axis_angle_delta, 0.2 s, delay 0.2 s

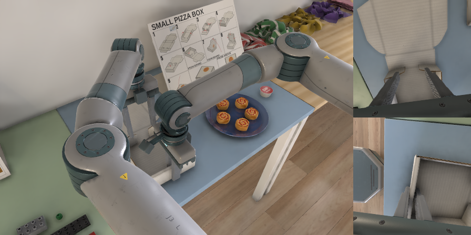R 563 93 759, 1 0 -100, 100 -7 1, 15. L 734 91 804, -13 1 -99, -7 -100 0, 70. Base. Camera 219 349 1421, 56 -43 -71, -60 -80 1

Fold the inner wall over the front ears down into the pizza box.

right position: 0.0 0.0 0.0; rotation: 0.01 0.96 0.26 0.4; gripper: 0.8
left position: 0.0 0.0 2.0; rotation: 0.13 0.99 0.10 0.2; gripper: 7.2
base: 0.0 0.0 0.0
